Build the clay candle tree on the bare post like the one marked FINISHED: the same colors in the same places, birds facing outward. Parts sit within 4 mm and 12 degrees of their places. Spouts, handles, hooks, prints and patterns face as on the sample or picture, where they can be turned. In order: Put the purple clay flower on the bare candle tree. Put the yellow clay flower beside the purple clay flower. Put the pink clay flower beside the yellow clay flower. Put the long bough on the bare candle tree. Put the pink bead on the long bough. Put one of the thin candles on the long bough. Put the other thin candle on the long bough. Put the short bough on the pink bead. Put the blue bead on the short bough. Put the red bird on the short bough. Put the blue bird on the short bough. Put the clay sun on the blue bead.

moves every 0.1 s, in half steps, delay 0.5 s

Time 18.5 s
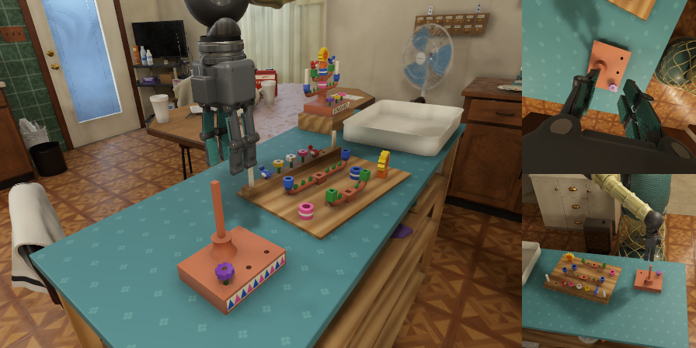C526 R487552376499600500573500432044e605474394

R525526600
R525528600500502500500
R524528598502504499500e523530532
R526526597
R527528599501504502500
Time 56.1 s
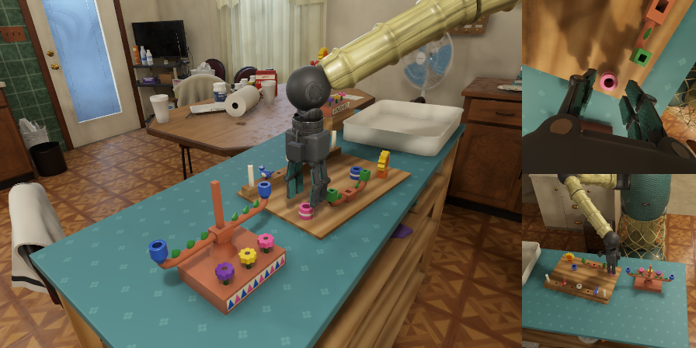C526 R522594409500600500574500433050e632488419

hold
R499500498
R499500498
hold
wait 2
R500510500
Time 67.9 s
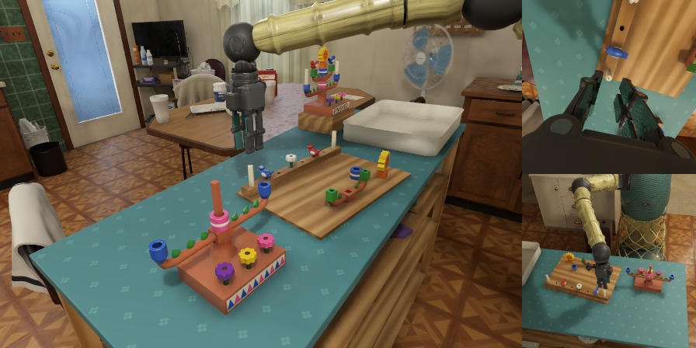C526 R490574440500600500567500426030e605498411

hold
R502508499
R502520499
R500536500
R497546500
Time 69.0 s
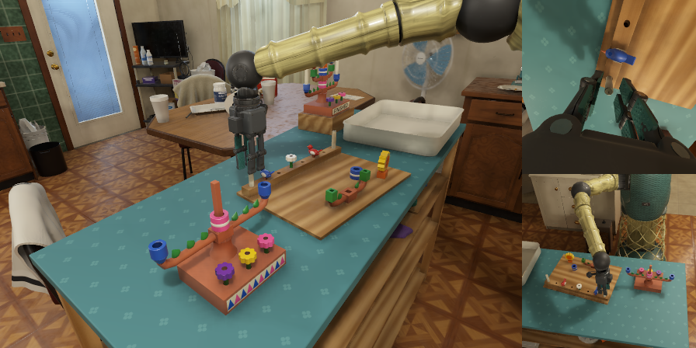C526 R490588441500600500567500426030e604503412

hold
R500498500500500500477
hold
hold
hold
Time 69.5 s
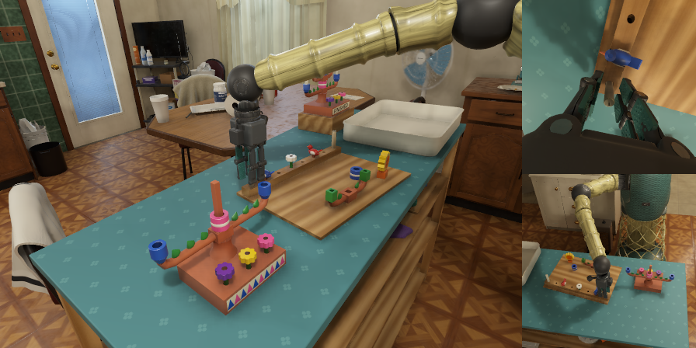C526 R490594441500600500567500426030e603505413

R500500497500500500497
hold
hold
hold
R500490500e502502503
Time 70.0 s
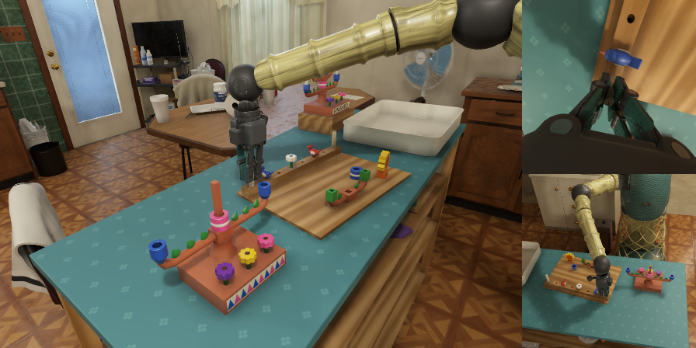C526 R490594441500600500567500426009e603505413

R500482500e504498502
R502474499e504490499
R500468497e503488498
R499456496
R498442494
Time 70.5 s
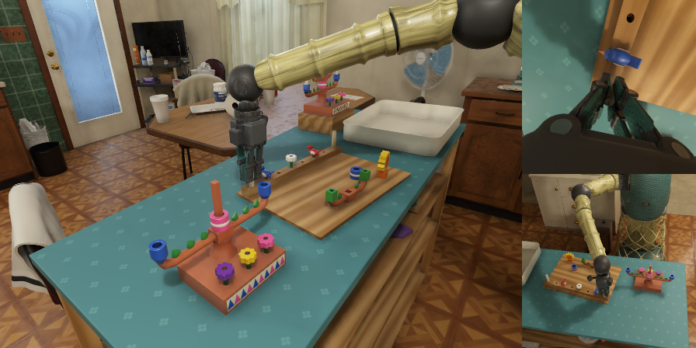C526 R490594441500600500567500426008e603506413

R493422480
R486410463
R478414442e493460473
R475428427e487464472
R471446415500498500500e481466467
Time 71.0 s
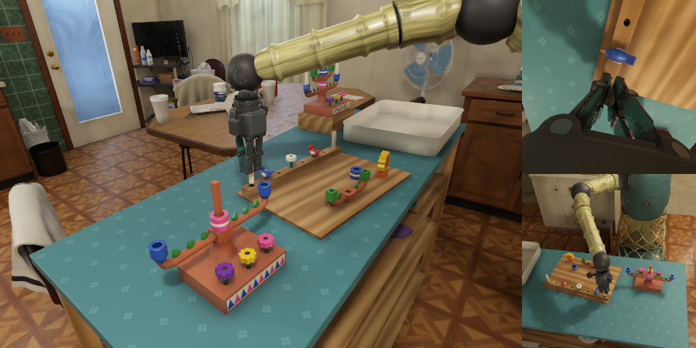C526 R490587440500600500567500426008e604503412

R467458406500496500500e476472463
R465466400e471478464
R463472401499496498500
R465482400
R463486398500496500500
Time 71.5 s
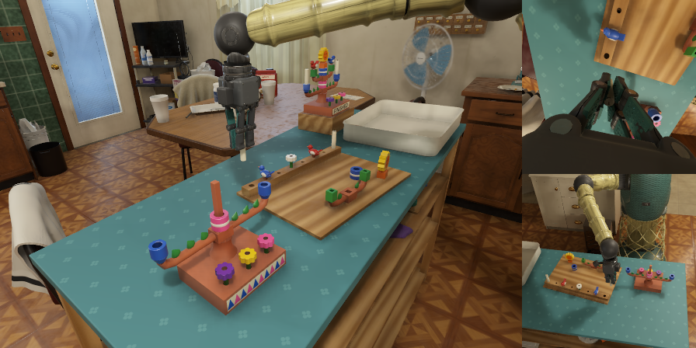C526 R486566429500600500567501426008e603492406

R463486398500496500500e467488457
R463486398500496500500e465494459
R465490400498496501500
R463492398498496501500
R463494398500496500500
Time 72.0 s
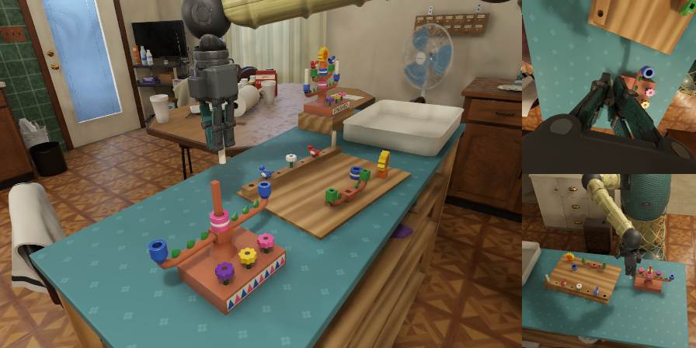C526 R475557401500600500570500428008e593485393

R463500398e460504448
R467510403500498500500
R470522413
R476532436
R485540459
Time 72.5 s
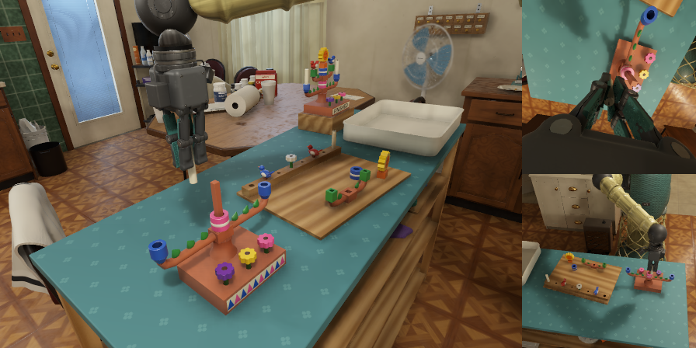C526 R466554376500600500572500431008e585483383

R494536482
R499524496
R500510500
R499502498
hold
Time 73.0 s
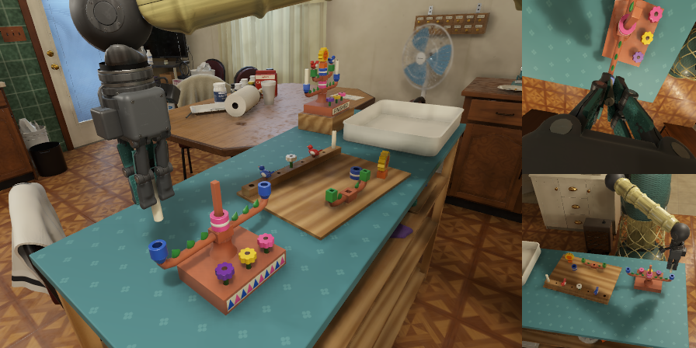C526 R457558352500600501573500432008e575485370

hold
hold
R500504500
R502508499
R502510499499498498500
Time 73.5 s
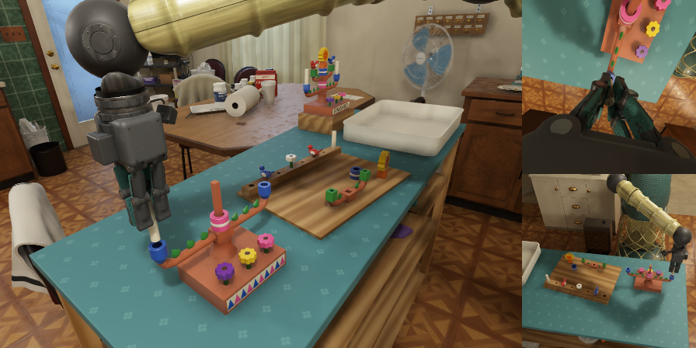C526 R456564350500600501573500432008e573486369

R500508500
R500508500e500508507
R500508500
R499508498502500499500
R498508497503500498500
R496508495505500496500
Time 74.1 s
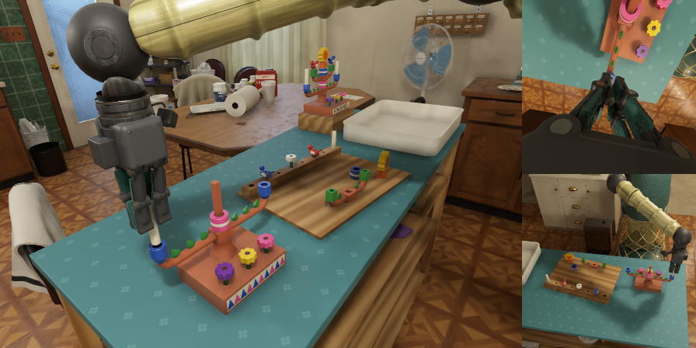C526 R456565350500600500574500432008e573487370

R496506495505500496500
R498506497505500496500
R498508497505500496500
R499510498
R499512498
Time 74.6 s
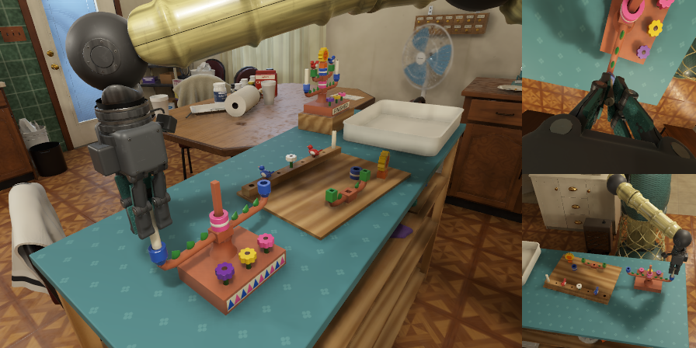C526 R456568349502600502574500433008e571489368

R500512500
R500512500
R500514500
R500514500
R500514500
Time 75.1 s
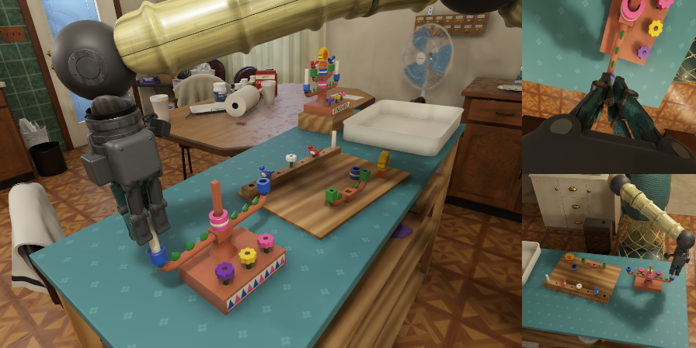C526 R455569349504600505574500433008e569490366

R500514500
R500514500
R500514500
hold
hold
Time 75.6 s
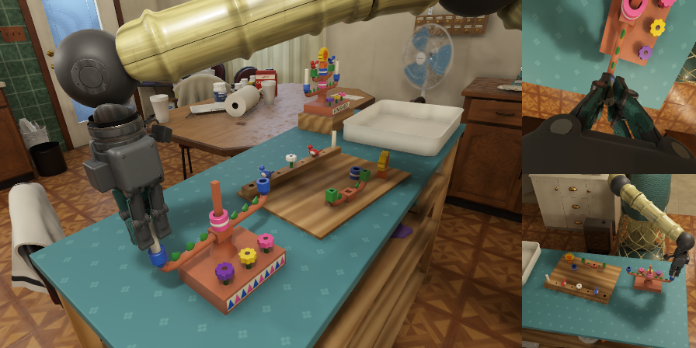C526 R455572349504600505574500433008e569491366

R502498503495500504500
R506488505490500507519
R506488505
R502492503497500502500
hold
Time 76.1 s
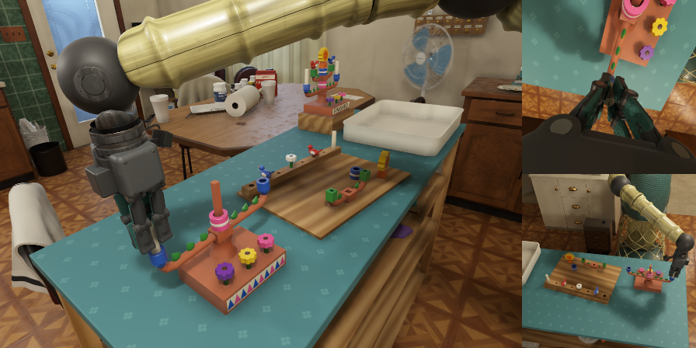C526 R456573349504600505574500433008e569491366

R499498498
R502488499
R502472499e504494502
R501450502e507486500
R506432508e514476499
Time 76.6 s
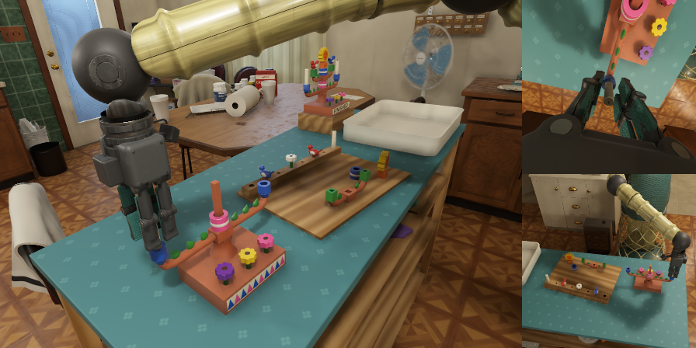C526 R456571350501600501574500433027e572490370

R521426529
R537434555
R550454580
R557472589500502500503e561476560
R560486590e561486564
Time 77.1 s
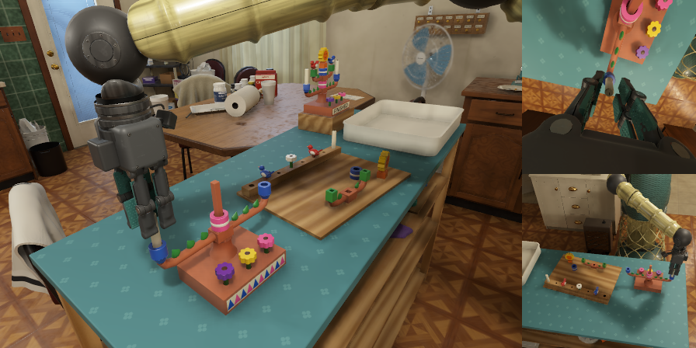C526 R456564350501600501574500433027e573488370

R560494590e562490562
R560500590e559492558
R560504593499502498500e560496556
R561504594500504500500e560498553
R561504592e561500550
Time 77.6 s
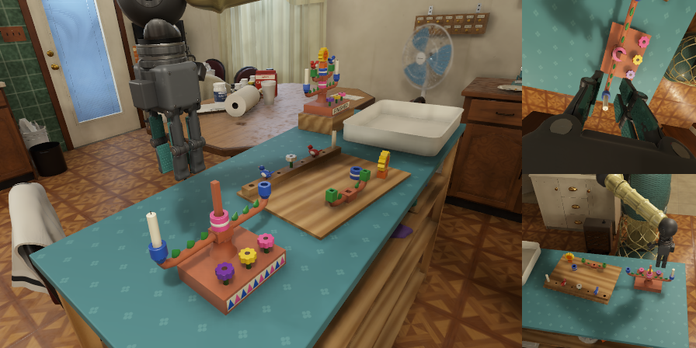C526 R470550370500600501573500432030e589479383

R560504590e560502548
R558506591502502499500e557506545
R558506591e556508543
R561504592499502498500
R561502592
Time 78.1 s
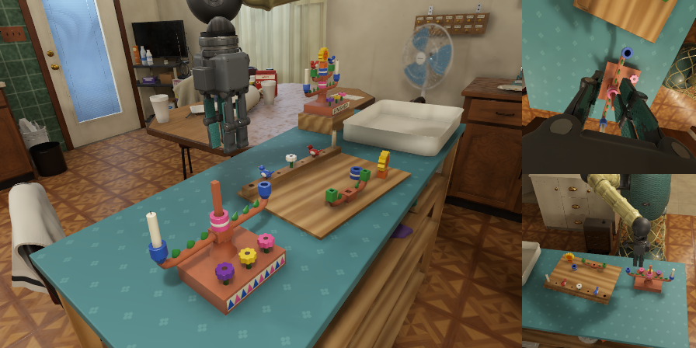C526 R485551393500600500572500431030e602477395

R561504592500502500500
R560504590e556514536
R560504590502502499500e553518536
R560506593502504499500e549518531
R558506591e550516528
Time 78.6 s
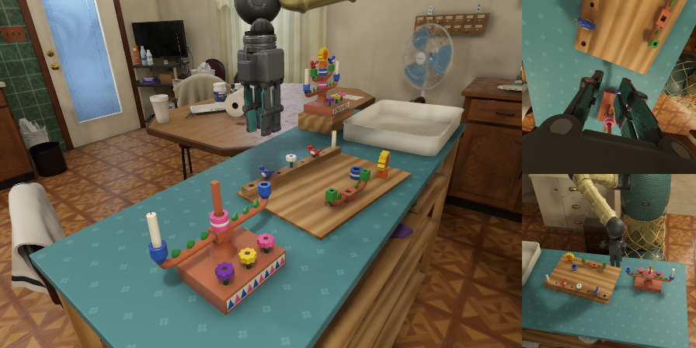C526 R501553417500600500571500430030e618479408

R560504590500502500500e546518526
R561502592e545518524
R561504592500502500500e541518522
R558504591e537518520
R560506590502502499500e534520520
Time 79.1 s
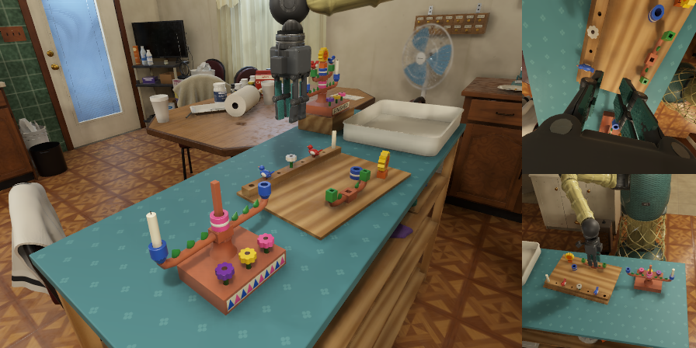C526 R519555445500600500569500428030e636484418

R560508590e531524519
R560512590500502500500
R559518588500502500500
R555528586
R554540582
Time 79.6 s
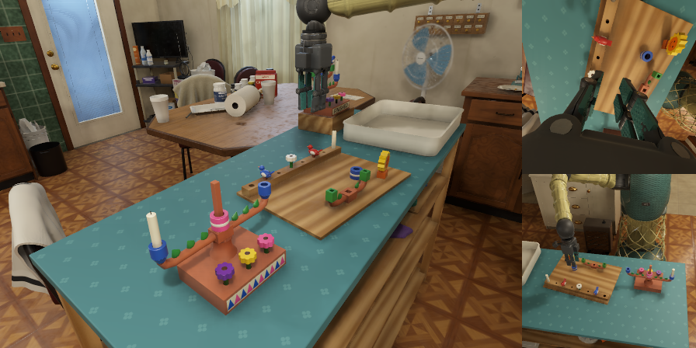C526 R534556467500600499569500427030e645488423

R546556570e514540519
R538568556e512544521
R523568535
R509558516
R501540502
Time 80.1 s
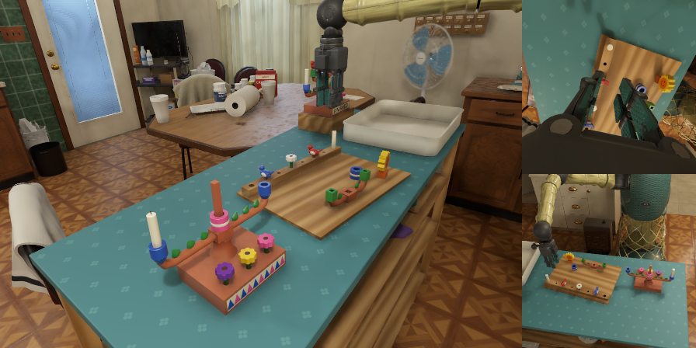C526 R551563493500600499568499426030e653496429

R499522498
R500510497
hold
hold
hold
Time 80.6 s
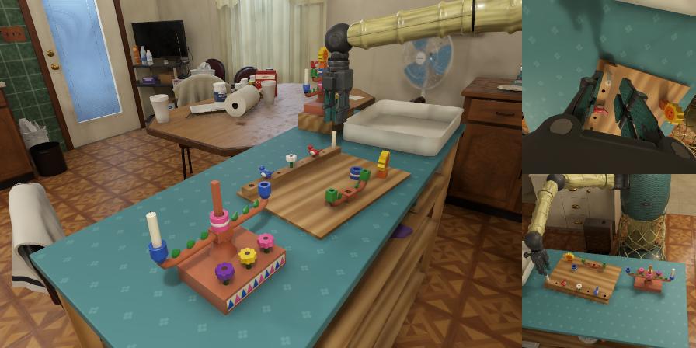C526 R557578502500600499568499426030e654504432

hold
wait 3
R498508497
R498520497500502500500
R499538498
R500548497
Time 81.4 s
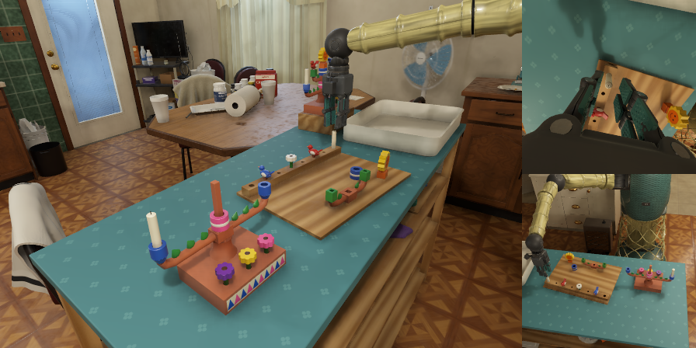C526 R557580502500600500568500426030e654505433

R500546497
R499536498501500502500e502518506
R499524498e504516505
R499514498e502510503
hold
R500500497
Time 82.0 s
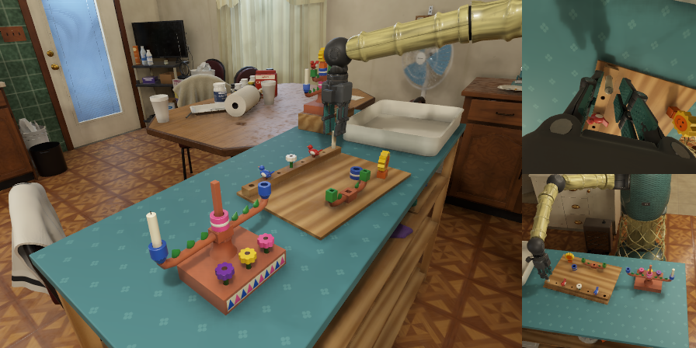C526 R557588502500600500567499426030e653507433

R502498499500500500477
hold
hold
hold
hold
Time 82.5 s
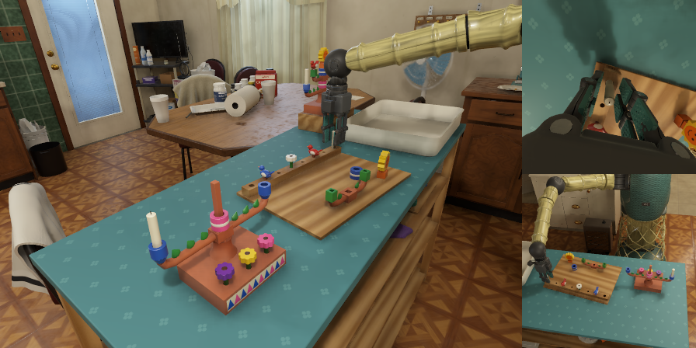C526 R557594502500600500567500426030e654510434

hold
R499498498500500500497
hold
hold
hold
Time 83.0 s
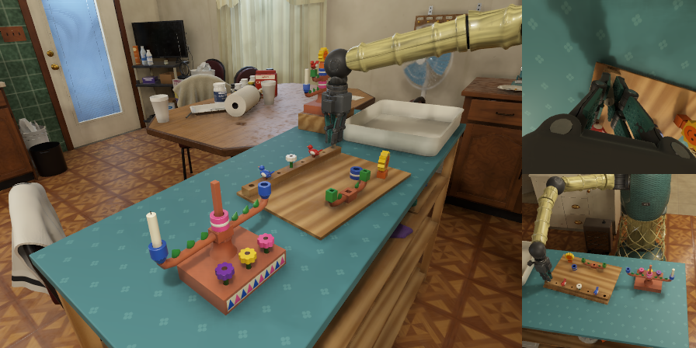C526 R557594502500600500567500426008e654510434

hold
R499490498
R499482498
R500474497
R500470497
R498458497
R496444491
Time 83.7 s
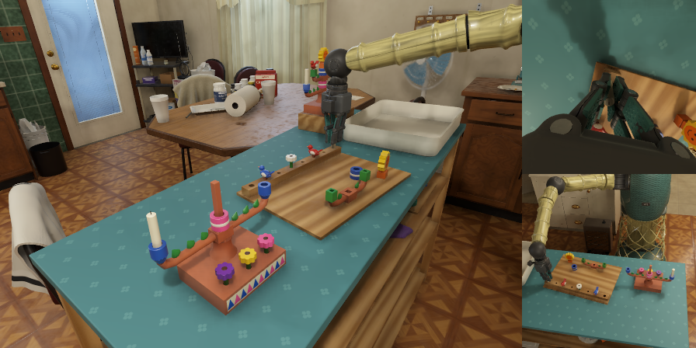C526 R557594502500600500567500426008e654510434

R486430473
R475424452e503466488
R462434431
R457450420
R454460412500498500500
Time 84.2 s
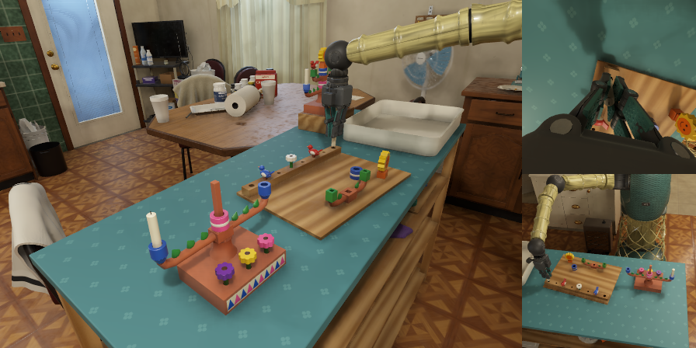C526 R557587502500600500567500426008e654507434

R452468409499496498500e487472485
R450474407499496498500e482476486
R449480409e479478485
R449480406500498500500
R449480406500496500500
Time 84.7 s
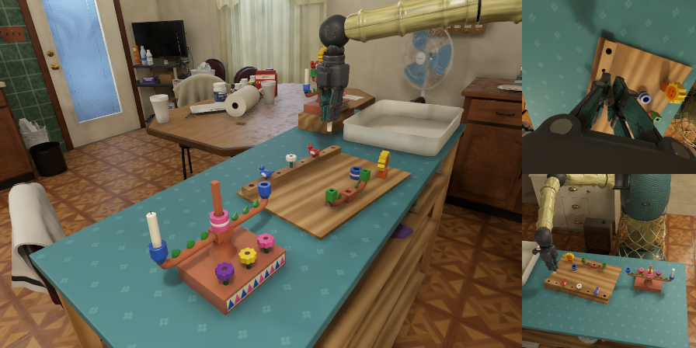C526 R549570488500600500567500426008e654498430

R449480406
R450482407498496501500e469478481
R450482407e467482482
R450482407498498501500e462482478
R449482406500498500500e458478473
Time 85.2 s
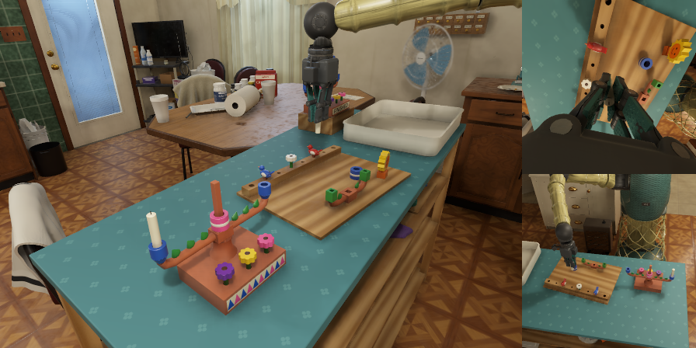C526 R535563461500600501569500428008e647488424

R449482406500496500500e456480473
R450482407e455480471
R450484407499496498500e453482470
R449486409
R450492407498498501500
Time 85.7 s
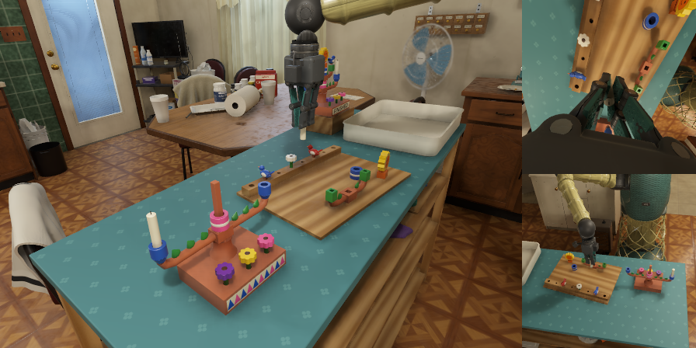C526 R521559437500600500571500430008e638482418

R453504411
R457514420e452498475
R467530440e462510485
R479540464500498500500
R494534485
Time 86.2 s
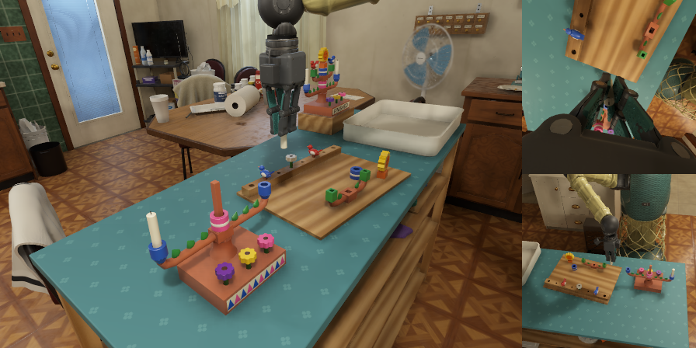C526 R509555414501600501573500432008e627478411

R499522496
hold
hold
hold
hold
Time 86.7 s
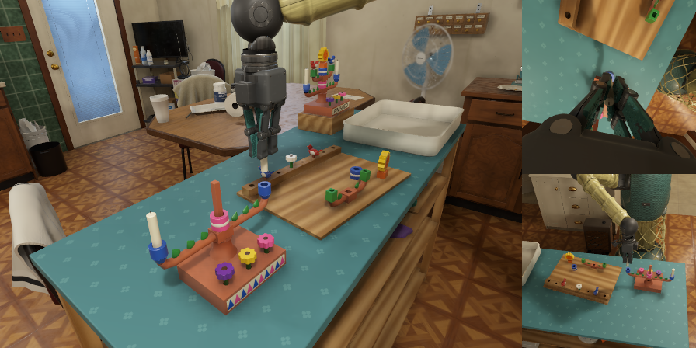C526 R499560396500600501574500432008e616477405

hold
hold
R500500500
hold
hold
R500502500
